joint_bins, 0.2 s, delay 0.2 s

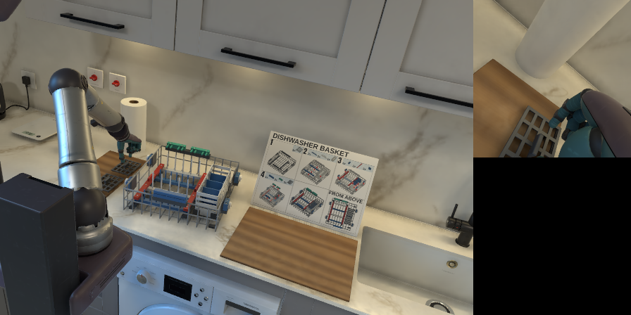R joints -44 49 -27 86 8 15 23, 636 244 62, 0 -1 -100, 100 3 0, 26, tips 15 19 124, 15 75 125, 6 43 75, -10 40 66, -21 39 60. Torso joints 784. Base. Camera -634 -571 900, 85 23 -47, 33 -94 13

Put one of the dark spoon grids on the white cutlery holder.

129 132 129 128 129 123 128 68 128 128 128 128 128 128 128 128 128 128 128 128 128 128 128 128 128 128 128
